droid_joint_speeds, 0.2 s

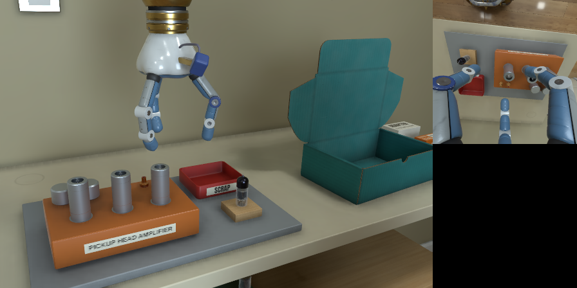R joints -25 35 -9 73 5 73 -44, 567 181 992, -1 -1 -100, 48 87 -1, 84, tips 0 -56 147, 41 24 147, -41 24 147. Torso joints 491. Camera 37 429 1183, 80 -50 -34, -52 -85 3

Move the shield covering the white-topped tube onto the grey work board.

[-0.04, 0.30, -0.04, -0.23, 0.05, -0.09, 0.36, 0.54, 0.000, 0.026, 0.000, -0.030, -0.017, 0.000, 0.030, -0.017, 0.000, 0.000]
